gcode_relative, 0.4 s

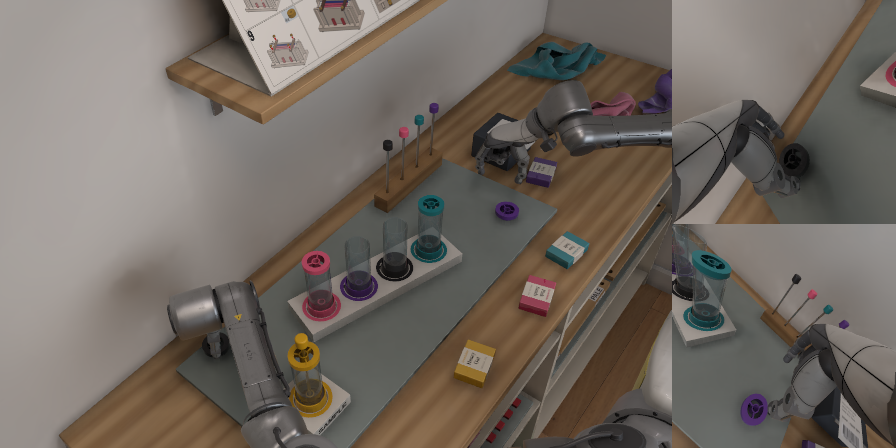R 580 -357 135, 0 0 -100, 98 18 0, 45, tips 12 9 134, 16 93 136, 7 47 80, -11 43 71. L 821 307 54, 0 0 -100, -87 50 0, 45, tips 12 -9 134, 16 -93 135, 7 -47 80, -11 -44 71. Base. Camera 92 701 1084, 50 -52 -69, -76 -64 -6

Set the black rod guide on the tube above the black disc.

T2 G91 G1 X0.8 Y0.7 Z-19.4 A0.0 B0.0 C0.0 S36.0
T2 M100 (thumb) 0.7 -5.1 -0.1
T2 M100 (index) 0.0 6.4 0.0
